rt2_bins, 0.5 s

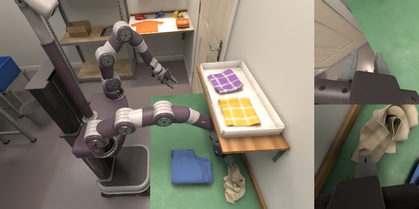R 685 -269 796, 36 -52 -77, -83 -56 -1, 2. L 447 288 860, 62 -5 -78, -57 -72 -41, 36. Base. Camera 371 -630 1653, -4 68 -73, 100 -2 -7

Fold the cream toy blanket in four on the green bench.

0 122 184 131 121 125 162 254 128 128 128 128 128 128 158 128 128 128
